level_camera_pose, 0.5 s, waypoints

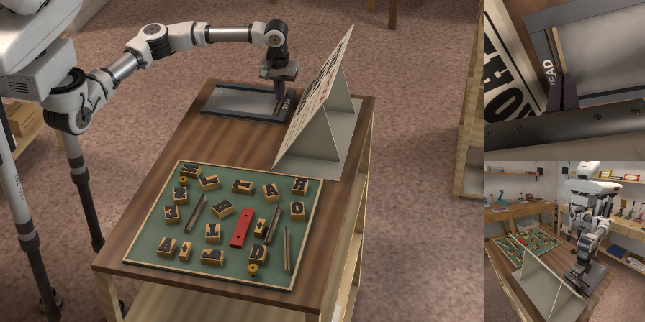R 63 1179 1844, 4 100 6, -96 2 29, 2. Base. Camera 1226, -3 61 79, 100 5 0
R516795711504600506404502529002 B500500500

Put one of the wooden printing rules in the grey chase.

R517797711502600500404502529000
